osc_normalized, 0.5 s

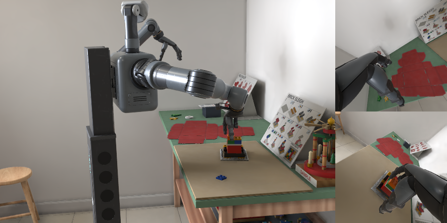R 448 -153 143, 0 1 -100, 23 97 1, 56, tips 17 -5 124, 28 91 124, 6 44 75, -13 40 67. L 363 487 447, 0 0 -100, -100 0 0, 96, tips 17 13 122, 29 -106 123, 6 -107 125, -18 -107 121. Base. Camera -285 -1768 629, 26 94 -21, 96 -27 -3

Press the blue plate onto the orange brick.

[-0.373, -0.574, -0.030, 0.031, -0.010, 0.477, 0.40, 0.005, 0.111, -0.096, -0.004, -0.061, -0.079, 0.000, 0.000, 0.000, 0.000, 0.000, 0.000, 0.000, 0.000, 0.000, 0.000, 0.000, 0.000, -1.00, 0.000, 0.000, 0.000, 0.000, 0.000, 0.000, 0.000, 0.000, 0.000, 0.000, 0.000, 0.000, 0.000, 0.000, -0.001]
